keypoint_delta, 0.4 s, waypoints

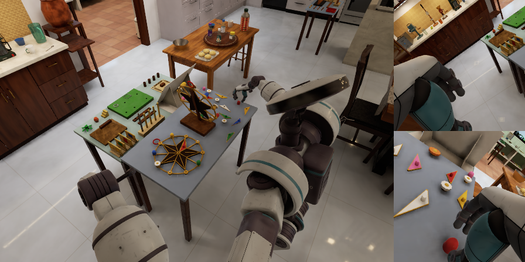R 337 1231 1582, -3 100 3, -78 -4 62, 42, tips 21 26 153, 34 89 155, 9 89 154. L -345 750 409, -3 100 2, 79 4 -62, 50, tips 21 -23 153, 34 -93 155, 9 -93 155. Base. Camera 2085, -1 71 70, 100 2 0

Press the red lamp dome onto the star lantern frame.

R501526499503500498496500503t499500500i500500500m500500500 L500500500504499497497499503t500500500i500500500m500500500 B500500500
